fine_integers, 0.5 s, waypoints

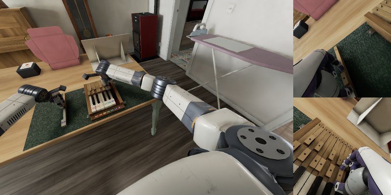R 749 -70 823, 1 0 -100, 100 -2 1, 16, tips 15 25 124, 15 68 125, 6 45 63, -10 43 57, -21 42 53. L 761 223 791, 2 0 -100, -100 -1 -2, 28, tips 15 -17 124, 15 -76 126, 6 -44 74, -10 -40 66, -21 -39 59. Base. Camera 119 -40 1300, 60 -34 -72, -49 -87 0
74915,-7014,82275,22471,21950,116,1612,1514,2548,12418,1550,6784,12473,619,4535,6268,-1050,4292,5671,-2135,4175,5341,76106,22278,79068,-22216,22061,-210,2772,1494,-1709,12395,1547,-7608,12575,602,-4355,7420,-971,-4039,6589,-2091,-3874,5923,0,0,0

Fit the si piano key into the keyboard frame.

74915,-7014,82174,22475,21951,107,2139,1516,2108,12441,1546,7277,12509,621,4544,6270,-1076,4311,5610,-2055,4172,5388,76148,22354,78855,-22201,22041,-208,196,1486,-2729,12426,1547,-6308,12575,602,-4358,7433,-995,-4070,6591,-2059,-3868,5910,1,11,-1
